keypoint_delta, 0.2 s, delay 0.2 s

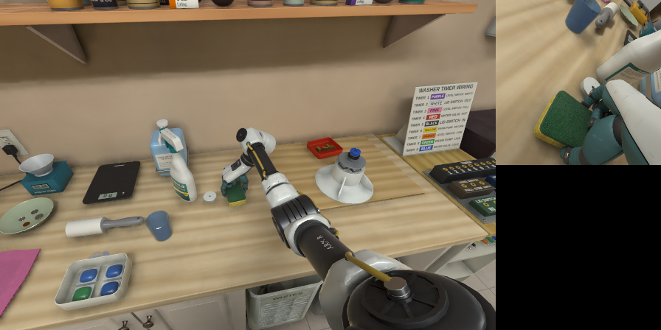R -49 615 567, 0 100 0, -96 0 -26, 34, tips 15 13 125, 15 81 125, 7 44 72, -10 41 64, -22 40 58. Base. Head -35 40. Camera 1537, 0 65 76, 100 0 0

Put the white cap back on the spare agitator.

R500500500507499502491499498t500493500i500507500m500500501r500500501l501499501 B500500500
